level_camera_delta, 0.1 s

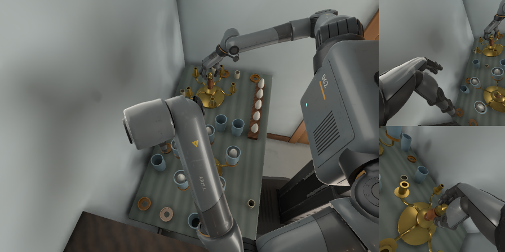R 42 841 807, 1 100 2, -98 2 -19, 34, tips 17 22 124, 26 72 124, 6 72 125, -13 40 66. L -141 493 284, 0 100 1, 55 1 -83, 96, tips 17 13 122, 29 -106 123, 6 -107 125, -13 -40 67. Base. Camera 1018, -7 86 51, 100 8 0

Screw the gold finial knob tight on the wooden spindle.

R498498500499455500499t500500500i500501500m500500500r500500500 L499500500t500500500r500500500 B500500500
